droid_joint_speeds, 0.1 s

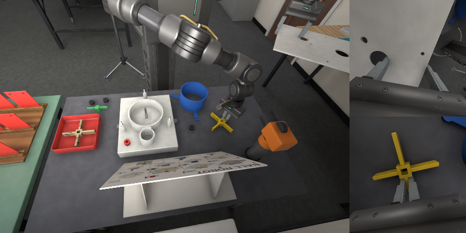R joints 88 -18 -120 52 -65 16 61, 550 66 19, 0 0 -100, -97 -23 0, 7. L joints 145 46 -131 116 -78 33 -84, 441 371 336, -1 0 -100, -81 -59 0, 82. Torso joints 714. Base. Camera 830 -401 667, -50 30 -81, 45 89 5

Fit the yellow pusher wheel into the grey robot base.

[0.06, 0.01, 0.04, 0.03, -0.04, 0.03, 0.01, 1.00, 0.00, 0.00, 0.00, 0.00, 0.00, 0.00, 0.00, 0.34, 0.000, 0.000, 0.000, 0.00]
